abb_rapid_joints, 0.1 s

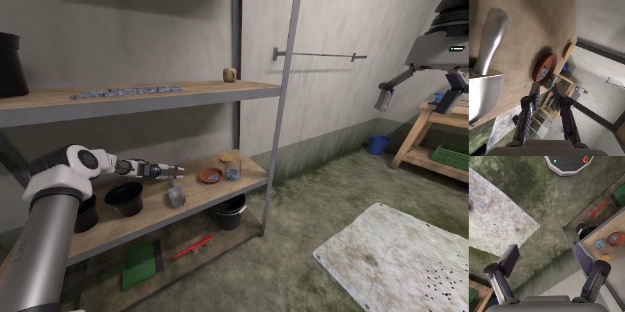R joints 150 0 37 0 -113 0, 564 -247 531, 0 0 -100, 0 100 0, 96. L joints 119 40 67 -117 43 -11, 733 490 110, 73 -46 -50, 57 1 82, 26. Torso joints 411. Camera 143 25 617, 83 22 -50, 26 -97 0
T_ROB_R: MoveAbsJ [150.0,0.0,36.8,0.0,-113.1,0.0], vmax, fine, tool0;
T_ROB_R: g_MoveTo 96.0;
T_ROB_L: MoveAbsJ [119.4,40.2,66.5,-117.4,43.1,-10.9], vmax, fine, tool0;
T_ROB_L: g_MoveTo 26.2;
Set_torso [411.3];

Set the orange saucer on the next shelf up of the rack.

T_ROB_L: MoveAbsJ [119.8,39.4,69.8,-105.7,41.8,-12.2], vmax, fine, tool0;
